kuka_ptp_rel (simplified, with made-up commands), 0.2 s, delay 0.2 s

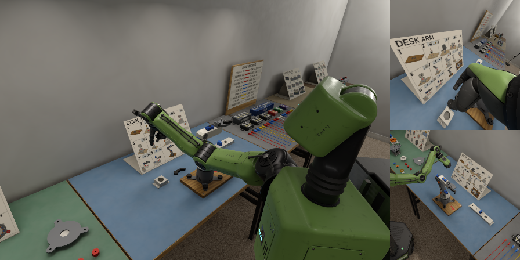R joints 47 47 70 -111 84, 510 -612 235, 21 -1 -98, -39 -92 -8, 16, tips 15 25 124, 15 68 125, 6 44 75, -10 40 66. Torso joints 698. Base. Camera 288 366 826, 3 -89 -46, -100 -7 6

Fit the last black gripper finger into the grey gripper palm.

PTP_REL {A1 0.46, A2 0.05, A3 -0.09, A4 -0.17, A5 -0.28}
SET_torso({t1 -15.2})
